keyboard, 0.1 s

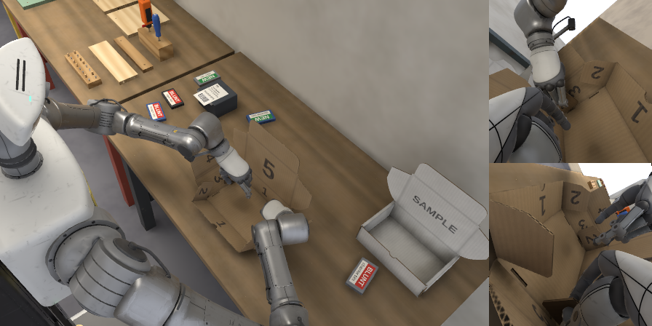R 138 1135 697, 34 90 29, -62 -2 78, 0, tips 19 44 121, 20 57 123, 7 48 68, -11 47 60. L 6 1085 790, 11 99 7, -78 4 63, 40, tips 13 -15 127, 16 -94 135, 7 -47 81, -11 -44 71. Base. Camera 1176, 2 77 64, 100 -3 0

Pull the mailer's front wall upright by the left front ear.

L> a3 r4 w1 i1 l1 x13 thumb 1 -3 0 index 0 3 -4
